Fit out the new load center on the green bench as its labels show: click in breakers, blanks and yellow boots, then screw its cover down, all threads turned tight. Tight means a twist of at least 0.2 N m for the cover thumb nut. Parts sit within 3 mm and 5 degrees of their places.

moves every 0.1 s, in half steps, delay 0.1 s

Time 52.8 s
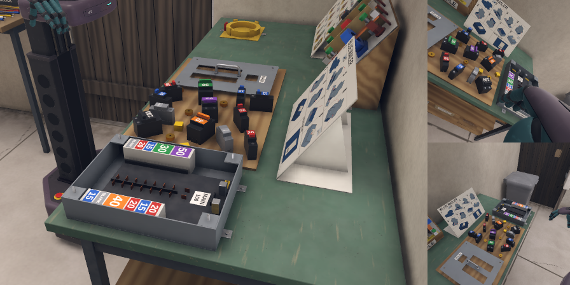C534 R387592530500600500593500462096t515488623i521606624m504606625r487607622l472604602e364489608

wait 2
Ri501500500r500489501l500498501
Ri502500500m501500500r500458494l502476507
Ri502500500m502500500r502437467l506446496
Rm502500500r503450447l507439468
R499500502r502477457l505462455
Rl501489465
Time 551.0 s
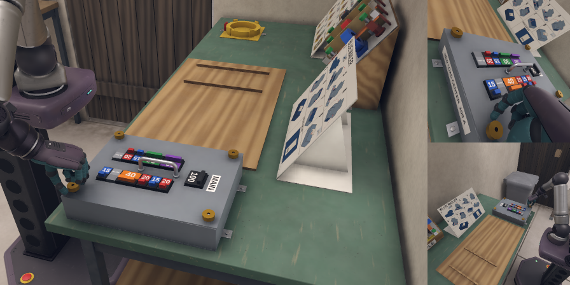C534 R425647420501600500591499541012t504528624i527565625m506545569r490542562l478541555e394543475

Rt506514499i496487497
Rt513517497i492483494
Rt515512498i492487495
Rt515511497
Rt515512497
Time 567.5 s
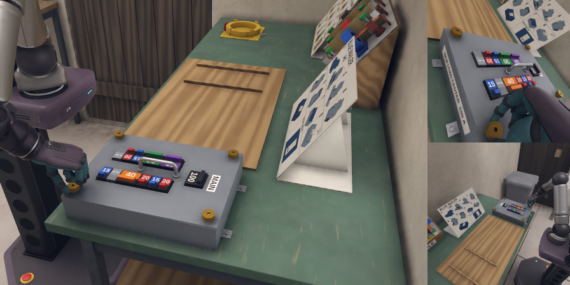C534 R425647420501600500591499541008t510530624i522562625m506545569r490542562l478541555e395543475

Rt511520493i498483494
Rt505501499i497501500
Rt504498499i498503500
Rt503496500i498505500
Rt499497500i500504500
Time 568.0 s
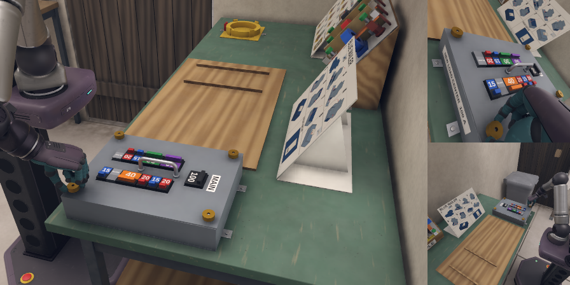C534 R425647420501600500591499541013t517527624i515566625m506545569r490542562l478541555e394543475

Rt492499500i506502500
Rt486503500i513497500
Rt485507500i515493500
Rt490508500i509492500
Rt500511499i500490498
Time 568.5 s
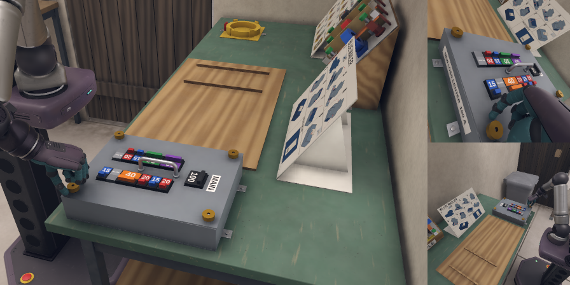C534 R425647420501600500591499541010t502530624i530564626m506545569r490542562l478541555e394543475

Rt509515498i493485496
Rt513517497i492483494
Rt515511498i494487495
Rt515512498i494487495
Rt515512496i493487494
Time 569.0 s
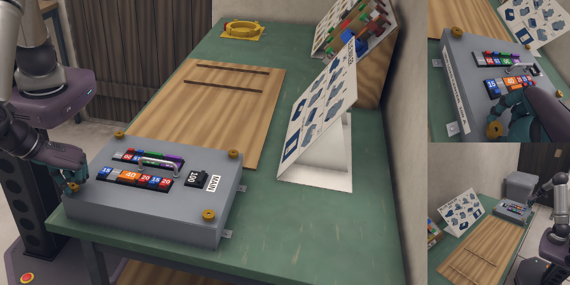C534 R425647420501600500591499541002t504534624i528559625m506545569r490542562l478541555e394543475

Rt514514495
Rt515515494i493486493
Rt514517494i494485493
Ri494484493
Rt512520493
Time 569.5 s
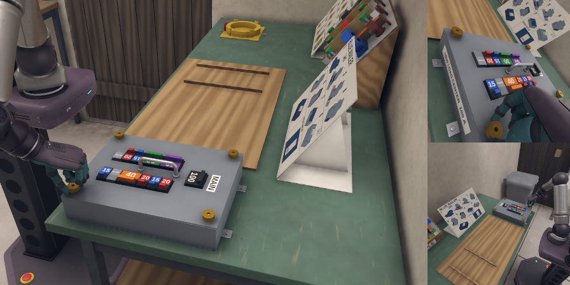C534 R425647420501600500591499541009t511530624i520563625m506545569r490542562l478541555e394543475

Ri499482494
Rt504500499i499501500
Rt502496499i500504500
Rt500496500i499504500
Rt495498500i504503500
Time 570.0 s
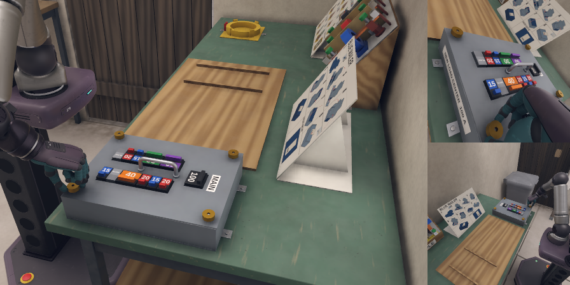C534 R425647420501600500591499541014t518527624i515567625m506545569r490542562l478541555e394543475

Rt488501500i510499500
Rt484505500i515495500
Rt486507500i512493500
Rt496510500i505491499
Rt507514499i496487497
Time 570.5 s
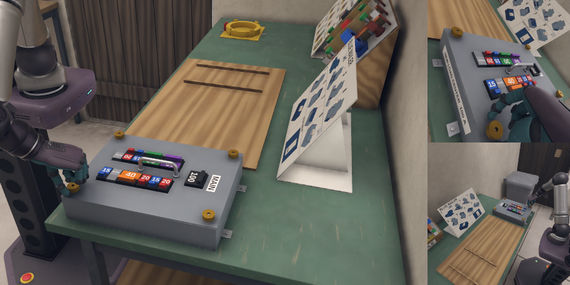C534 R425647420501600500591499541008t500530624i531563625m506545569r490542562l478541555e394543475

Rt513517497i492483495
Rt515512498i492486495
hold
Rt515512497
Rt514514496i493486494
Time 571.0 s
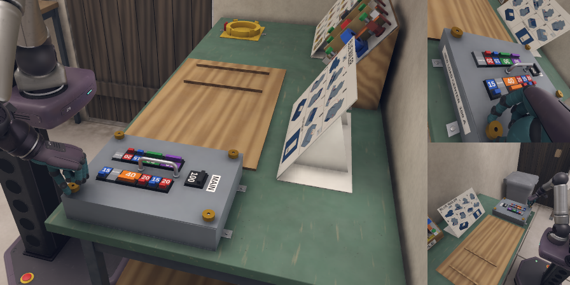C534 R425647420501600500591499541004t504533625i527560626m506545569r490542562l478541555e394543475

Rt515515494i493486493
Rt515517494i493485493
Rt514518493
Rt512520493i496482493
hold
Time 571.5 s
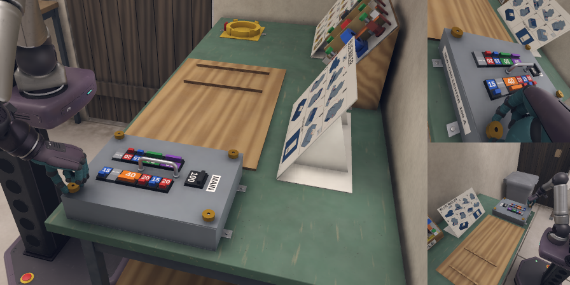C534 R425647420501600500591499541010t512529625i519564625m506545569r490542562l478541555e394543475

Rt504501499i497500500
Rt502498499i500503500
Rt501497499i499504500
Rt498498500i502503500
Rt491499500i508501500
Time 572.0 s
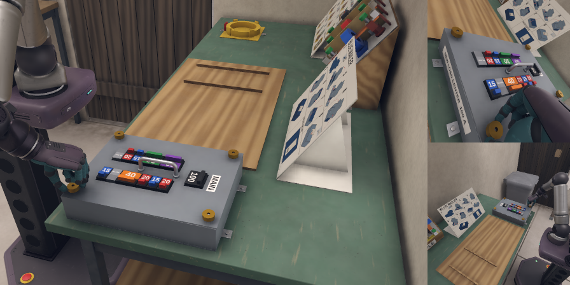C534 R425647420501600500591499541015t518526624i515568625m506545569r490542562l478541555e394543475

R499500502t485503500i513497500
Rt485507500i514493500
Rt492509500i508492499
Rt502512499i499489498
Rt511516497i493484495
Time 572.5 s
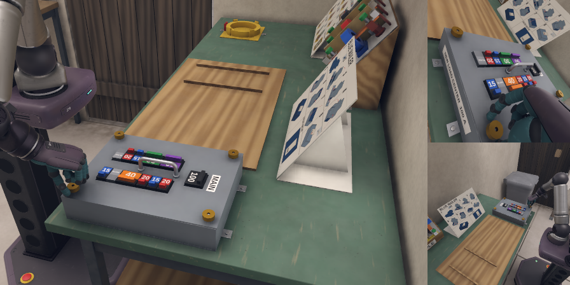C534 R425647420501600500591499541005t501533624i531561625m506545569r490542562l478541555e394543475

Rt513517496i492483494
Rt515512498i493487495
Ri492487495
Rt515513497i492486494
Rt515514495
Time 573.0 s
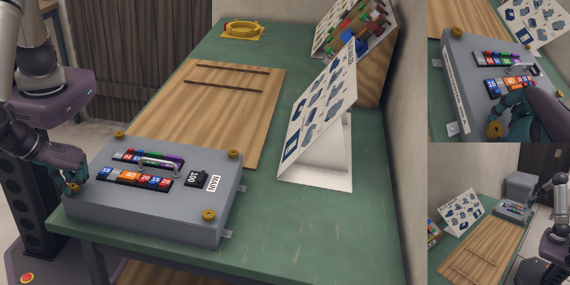C534 R425647420501600500591499541005t504533625i526560625m506545569r490542562l478541555e394543475

Rt515516494i494485493
Rt514518493i494484493
Rt513519493
Rt512520493
Ri500482494
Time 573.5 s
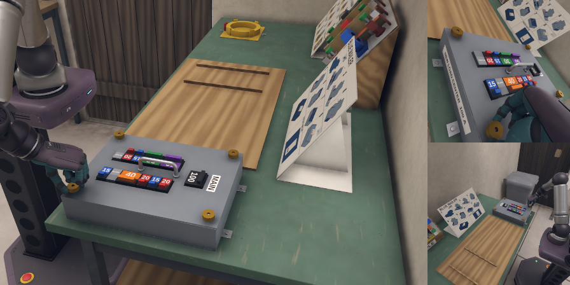C534 R425647420501600500591499541011t513529624i517564625m506545569r490542562l478541555e394543475

Rt504500500i498502500
Rt503497499i498505500
Rt501497499
Rt494499499i505502499
Rt487502500i512498500
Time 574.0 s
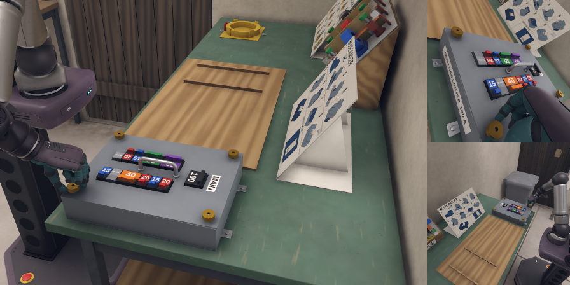C534 R425647420501600500591499541016t517526624i515568625m506545569r490542562l478541555e394543475

Rt484506500i515494500
Rt489508500i511492500
Rt498510500i502490499
Rt508514499i495486497
Rt513517497i492483494
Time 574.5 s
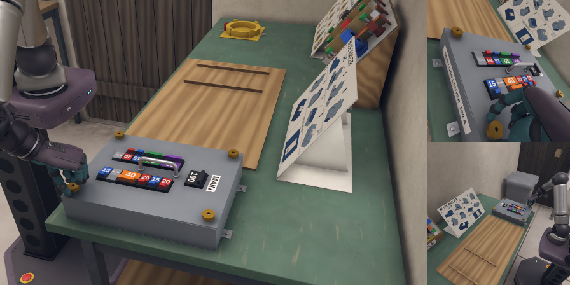C534 R425647420501600500591499541004t501534624i530559625m506545569r490542562l478541555e394543475

Rt515512498i492487495
hold
Rt515513497i493487494
Rt514515495i494486493
Rt514517494i494485493
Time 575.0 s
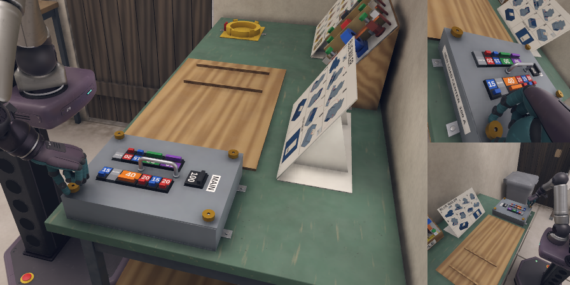C534 R425647420501600500591499541007t507531625i526561625m506545569r490542562l478541555e394543475

Rt513518493i494484493
Ri495483494
Rt510520493
hold
Rt502500499i498501500
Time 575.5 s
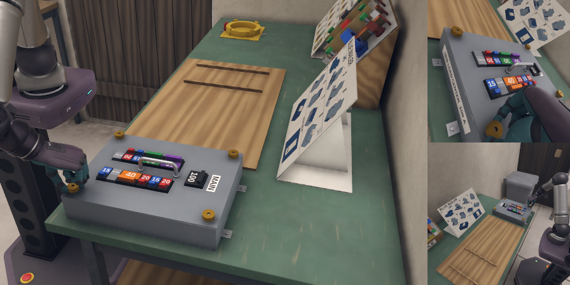C534 R425647420501600500591499541010t517529625i516564625m506545569r490542562l478541555e395543475

Rt501497499i499504500
Rt500496499i498505499
Rt496497500i502503500
Rt490500500i509500500
Rt484504500i514496500
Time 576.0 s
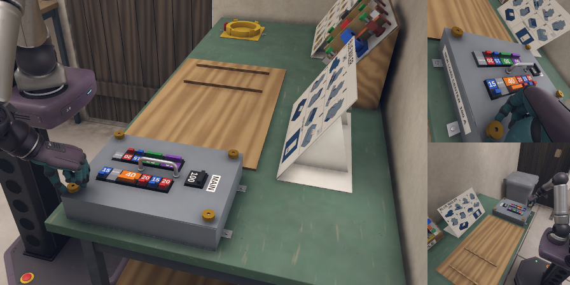C534 R425647420501600500591499541017t515525624i516569625m506545569r490542562l478541555e394543475

Rt486507500i514493500
Rt494509500i506492499
Rt505513499i498488497
Rt512517497i492483495
Rt515512498i493487496
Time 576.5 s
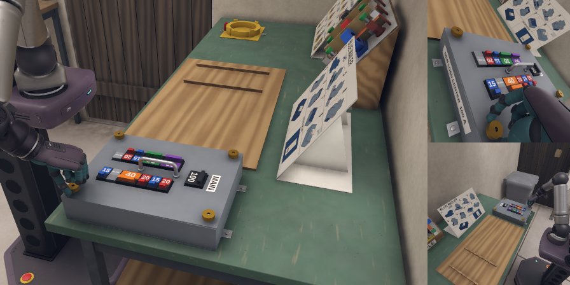C534 R425647420501600500591499541002t502535624i529558624m506545569r490542562l478541555e394543475

hold
Rt514512497i493487495
Rt514513496i493487494
Rt514515495i493486494
Rt514516494i494485493
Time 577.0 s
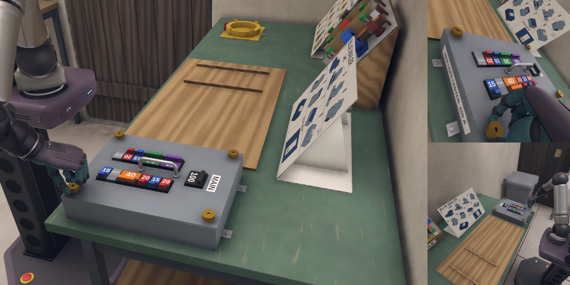C534 R425647420501600500591499541006t507532625i525561625m506545569r490542562l478541555e394543475

Rt513518493i495484493
Rt512519493i496483493
Rt510520493i498483494
Rt504501499i498501500
Rt502499499i499503500
